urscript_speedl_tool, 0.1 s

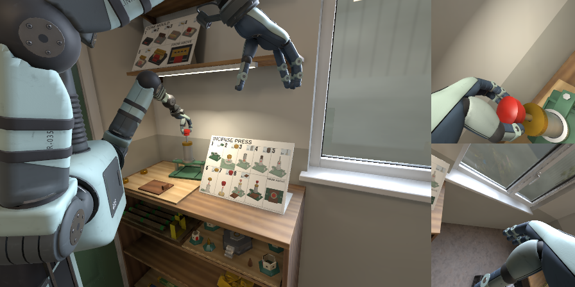R 91 -4 383, 0 100 0, 97 0 23, 81, tips 13 -10 103, 18 89 104, 3 90 105, -11 90 102. L -178 228 1126, 1 100 0, -55 0 -84, 42, tips 13 -11 104, 21 -65 105, 4 -65 105, -9 -36 47. Base. Camera 507, -1 26 96, 100 5 0

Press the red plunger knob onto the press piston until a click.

speedl(in_tool([0.000, 0.000, 0.000, 0.00, 0.00, 0.00]), a=5) # right
rq_move(0) # right
set_thumb([0.000, 0.000, 0.000]) # right
set_index([0.000, 0.000, 0.000]) # right
set_middle([0.000, 0.000, 0.000]) # right
set_ring([0.000, 0.000, 0.000]) # right
speedl(in_tool([0.000, 0.000, 0.000, 0.00, 0.00, 0.00]), a=5) # left
rq_move(73) # left
set_thumb([0.002, 0.024, 0.000]) # left
set_index([-0.005, -0.038, 0.000]) # left
set_middle([0.005, -0.038, 0.000]) # left
set_ring([0.000, 0.005, 0.020]) # left
set_base([0.000, 0.000, 0.00])
